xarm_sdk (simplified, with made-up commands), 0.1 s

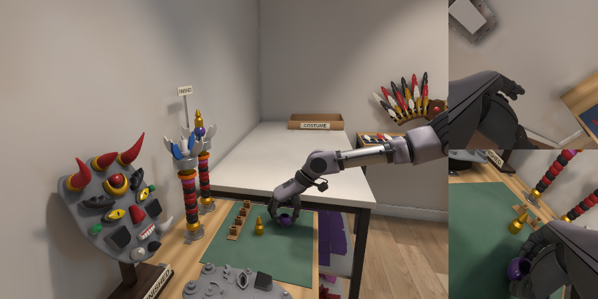R 381 -441 27, 0 0 -100, 97 26 0, 35, tips 15 21 124, 23 71 125, 5 72 125, -11 40 61, -27 37 56. L 592 425 282, 0 0 -100, -100 0 0, 96, tips 15 12 123, 26 -105 124, 5 -106 125, -16 -106 122, -40 -102 103. Base. Camera 307 264 500, 35 -89 -30, -94 -34 -6
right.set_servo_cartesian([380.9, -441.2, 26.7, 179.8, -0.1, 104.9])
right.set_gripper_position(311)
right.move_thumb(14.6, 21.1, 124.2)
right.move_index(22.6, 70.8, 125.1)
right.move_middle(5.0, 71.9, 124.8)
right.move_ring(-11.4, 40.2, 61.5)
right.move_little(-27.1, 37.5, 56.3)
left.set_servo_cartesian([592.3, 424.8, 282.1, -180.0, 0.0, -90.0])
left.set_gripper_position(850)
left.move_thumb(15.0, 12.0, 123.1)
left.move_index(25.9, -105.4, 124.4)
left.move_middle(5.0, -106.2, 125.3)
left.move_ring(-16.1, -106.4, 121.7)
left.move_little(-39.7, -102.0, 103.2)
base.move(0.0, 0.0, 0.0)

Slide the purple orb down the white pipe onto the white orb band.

right.set_servo_cartesian([385.0, -437.0, 60.7, 179.8, -0.1, 106.4])
right.set_gripper_position(183)
right.move_thumb(15.9, 38.3, 120.2)
right.move_index(21.6, 62.1, 123.0)
right.move_middle(5.0, 63.0, 122.0)
right.move_ring(-11.4, 40.2, 58.5)
right.move_little(-27.1, 37.5, 55.1)
left.set_servo_cartesian([592.3, 424.5, 282.1, -180.0, 0.0, -90.0])
base.move(0.0, -0.2, 0.0)
